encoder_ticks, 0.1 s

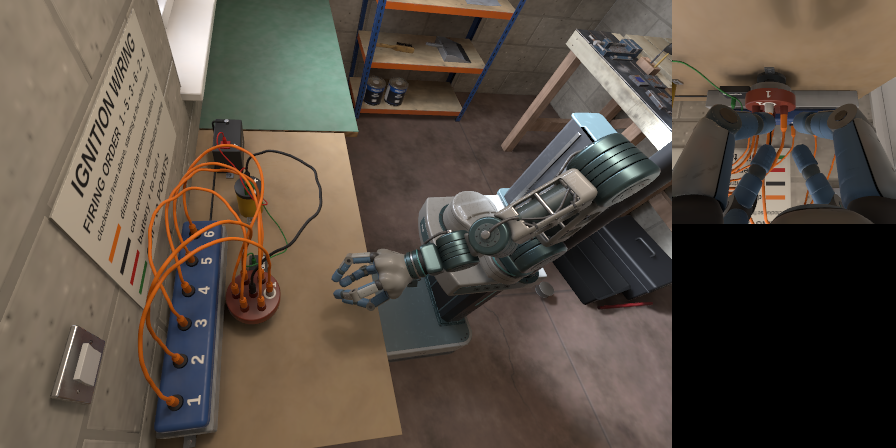R joints -100 87 -1 143 12 -15 -33, 477 196 997, 81 -2 -59, 43 70 57, 34, tips 0 -26 158, 27 0 158, 0 27 158, -26 0 158. Torso joints 579. Base. Camera 638 479 1715, -20 -53 -83, -98 15 14
914,3033,2040,3672,2187,1878,1670,34,0,-26,158,27,0,158,0,27,158,-26,0,158,579,0,0,2048

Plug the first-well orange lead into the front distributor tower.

done
